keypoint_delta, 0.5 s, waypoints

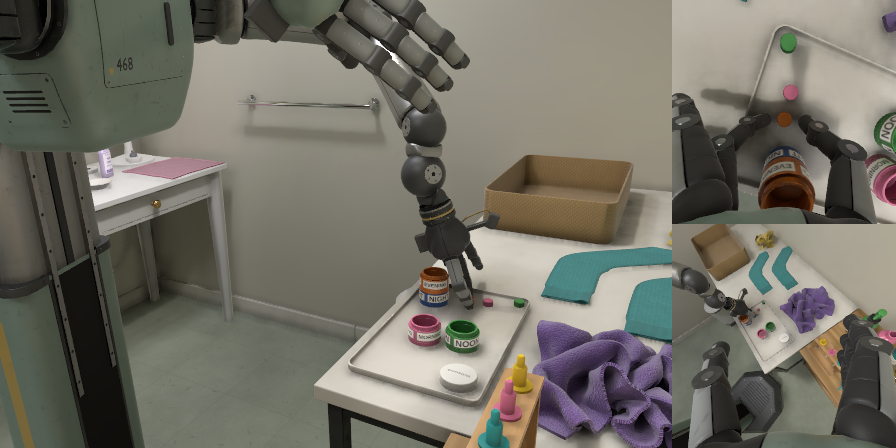R 46 28 535, 62 66 42, 48 10 -87, 126, tips 0 -75 145, 23 74 147, 0 74 147, -23 74 147. L 221 451 899, 34 93 -10, -24 -1 -97, 30, tips 0 26 145, 23 -99 132, 0 -22 146, -23 -98 133. Camera 473, -1 33 95, 100 4 0

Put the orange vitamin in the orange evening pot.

R500500500 L501501500498501506497500497t500497500i500497496m500504501r500495495
